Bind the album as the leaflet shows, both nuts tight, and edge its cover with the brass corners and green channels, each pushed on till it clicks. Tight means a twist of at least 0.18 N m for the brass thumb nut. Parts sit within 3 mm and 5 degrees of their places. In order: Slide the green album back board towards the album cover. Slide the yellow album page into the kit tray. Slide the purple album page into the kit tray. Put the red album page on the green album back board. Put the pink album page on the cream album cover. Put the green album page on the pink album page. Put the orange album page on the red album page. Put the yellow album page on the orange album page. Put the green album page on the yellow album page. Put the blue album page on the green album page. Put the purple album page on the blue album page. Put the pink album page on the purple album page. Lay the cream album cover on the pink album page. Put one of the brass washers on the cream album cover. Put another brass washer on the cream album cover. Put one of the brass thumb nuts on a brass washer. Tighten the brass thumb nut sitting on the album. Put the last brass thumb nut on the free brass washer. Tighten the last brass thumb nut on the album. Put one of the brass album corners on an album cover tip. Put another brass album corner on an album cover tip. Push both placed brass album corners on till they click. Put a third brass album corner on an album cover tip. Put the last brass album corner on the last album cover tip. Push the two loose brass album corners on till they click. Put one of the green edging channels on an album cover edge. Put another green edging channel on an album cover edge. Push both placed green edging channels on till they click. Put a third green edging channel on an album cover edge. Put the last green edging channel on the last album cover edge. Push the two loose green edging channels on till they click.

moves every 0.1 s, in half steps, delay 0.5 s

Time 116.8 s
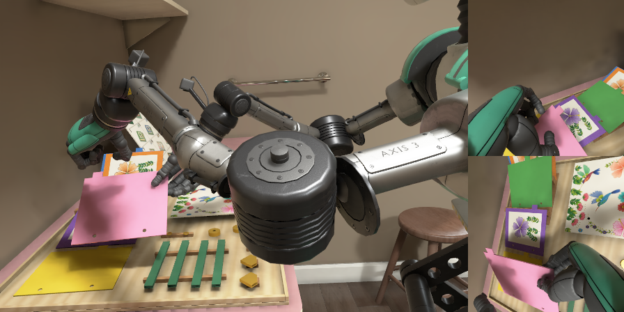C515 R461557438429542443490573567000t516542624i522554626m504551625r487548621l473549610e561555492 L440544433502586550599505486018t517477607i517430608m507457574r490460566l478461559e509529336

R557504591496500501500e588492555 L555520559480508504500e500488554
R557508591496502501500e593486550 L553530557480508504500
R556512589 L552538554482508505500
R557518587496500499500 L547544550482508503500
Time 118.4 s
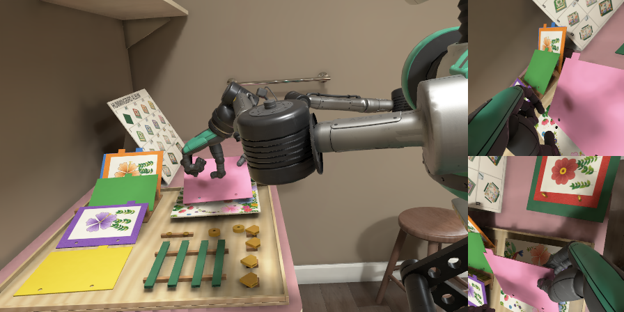C515 R500570499427537442491579561000t516542624i522553626m504551625r487548621l473549610e621543523 L480572474497600501593503463018t517477607i517430608m507457574r490460566l478461559e514528377

Rt500520491i498486494m500496498r501498499 L503506505
Rt500499500i500499500m500499500r500499500 L507516513e504488514
R498502499497504495500i500501500m500501500r500501500l500501500 L509524518e505486518
R497506501493510483500t500499500i501502500m500502500r500502500l500502500 L509526519
R497510501489514474500t500500499i500502500m500503500r500503500l500503500 L509528518
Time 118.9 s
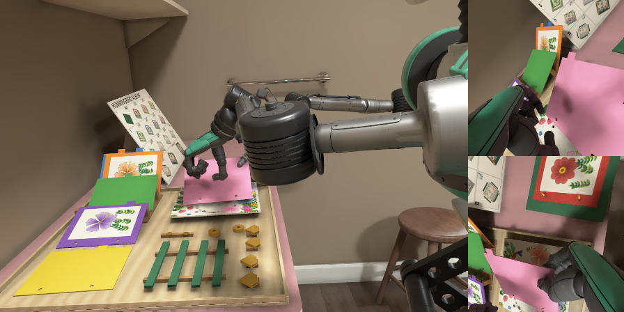C515 R500570499427537442492579561000t516542624i522553626m504551625r487548621l473549610e621543523 L480573474497600501593503463018t517477607i517430607m507457574r490460566l478461559e514528377

R496510501490516472500t500498500i500503500m500503500r500504500l500504500 L509528518
R496512501490516472500t499492499i500508499m500508500r500508500l499510500 L507526517
R495512503489514474500t499492500i500508499m500508500r500509500l499514500 L506524514
R495510503489514474500i500505499r500510501l500510500 L504520508
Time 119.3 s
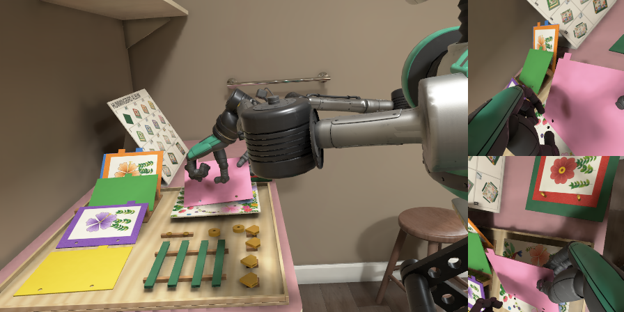C515 R500571499427539443495580560000t516539624i521555626m504552625r487549621l473549610e619544522 L481576476497600501593503462018t517477607i517430608m507457574r490460566l478461559e515527380

R496510501490516472500i500501500m500503500l501506500 L503516503
R494510500490516472500 L502512501
R494512500490516472500 L500512500
R496508501492512479500
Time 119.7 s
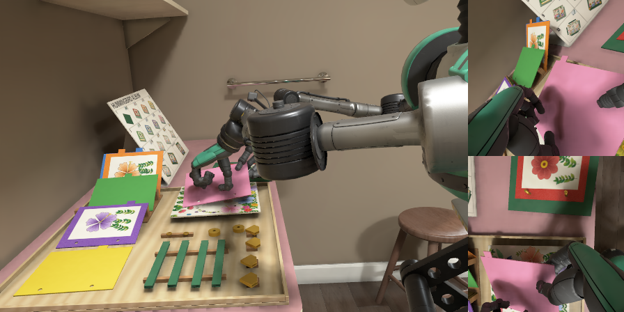C515 R499574500430549448519583552009t516535624i521561625m504558625r487555621l472556610e609549521 L483582480497600501593503462018t517477607i517430608m507457574r490460566l478461559e517530384

L501506498
R498500499499500497500
Ri499499500r500498499 Li500499502
Rr500497499 L500504500498500499500
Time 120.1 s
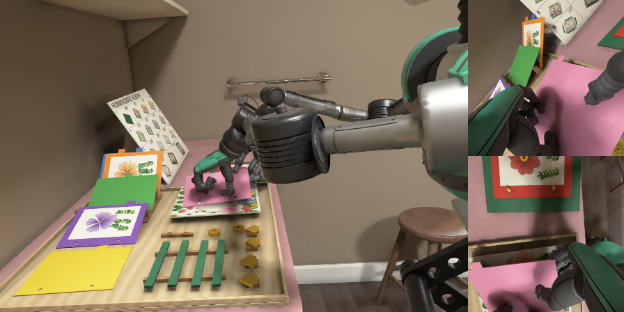C515 R498577500436558451541581542017t515531624i521564625m504562625r487564622l473565610e599551518 L483586481497600502593504462018t517477607i517430607m507457574r490460566l478461559e518531385

hold
Lt499499500
R508498500r501497499
R523498505r501496499 Lt499499499
